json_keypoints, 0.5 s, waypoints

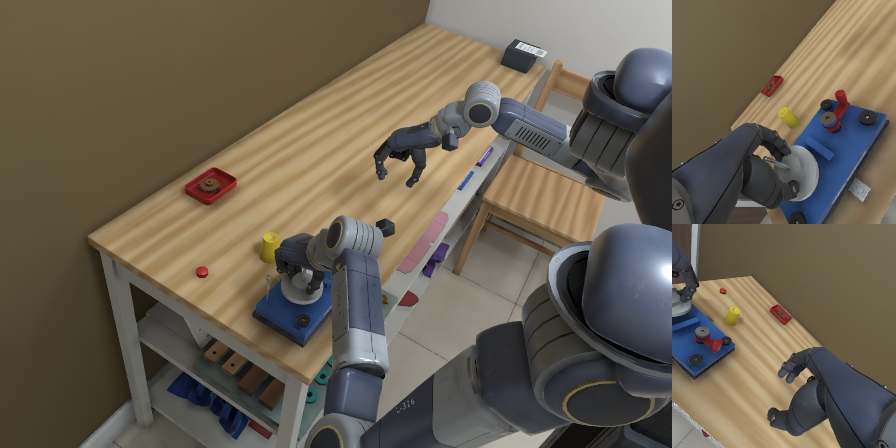R 398 -346 174, 0 0 -100, 100 8 0, 45, tips 15 17 124, 24 77 125, 6 77 125, -10 40 66, -22 39 59. L 457 -51 87, 2 0 -100, -89 45 -1, 34, tips 16 -22 125, 24 -71 125, 7 -69 125, -10 -43 56, -22 -42 51. Base. Camera 212 556 820, 24 -71 -66, -89 -43 15
{"right": {"points": [398.0, -346.2, 294.3, 365.4, -348.5, 174.4, 430.0, -343.4, 174.2], "thumb": [15.2, 17.1, 124.4], "index": [24.0, 77.0, 125.4], "middle": [5.8, 76.7, 125.1], "ring": [-9.6, 40.4, 65.9], "little": [-21.5, 39.4, 59.1]}, "left": {"points": [455.1, -51.8, 207.4, 433.0, -39.3, 87.1, 480.8, -63.7, 87.8], "thumb": [15.7, -21.8, 124.6], "index": [24.0, -71.3, 125.1], "middle": [6.8, -69.5, 125.0], "ring": [-10.4, -43.0, 55.8], "little": [-21.8, -41.6, 51.2]}, "base": [0.0, 0.0, 0.000]}

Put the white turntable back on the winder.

{"right": {"points": [398.5, -345.9, 294.3, 365.9, -348.2, 174.3, 430.5, -343.1, 174.2], "thumb": [15.0, 17.2, 124.4], "index": [24.0, 77.7, 125.6], "middle": [5.8, 76.6, 125.0], "ring": [-9.7, 40.6, 66.0], "little": [-21.3, 39.4, 58.8]}, "left": {"points": [455.9, -54.3, 206.7, 443.8, -40.3, 86.5, 471.8, -67.7, 86.9], "thumb": [17.4, -43.8, 119.1], "index": [23.0, -60.4, 123.3], "middle": [6.3, -60.6, 122.0], "ring": [-10.2, -42.6, 55.9], "little": [-21.2, -41.0, 51.6]}, "base": [0.0, 0.1, 0.000]}
